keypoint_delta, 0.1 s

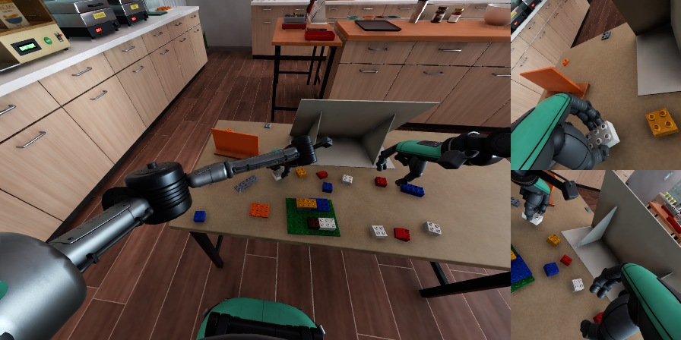R 377 386 317, -1 100 0, -34 -1 94, 42, tips 15 18 124, 24 75 125, 6 75 125, -10 40 66, -22 39 60. L 83 496 423, 1 100 0, 46 0 -89, 25, tips 15 -26 124, 24 -66 125, 7 -66 126, -10 -40 61, -21 -40 55. Base. Head 7 40. Camera 1264, -1 75 66, 100 2 0

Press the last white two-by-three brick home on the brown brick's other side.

R500500500498500504501500495t500500500i500500500m500500500r500500500l501500499 L512475457487499511507499488t504463484i497518494m498520491r500499497l500500499
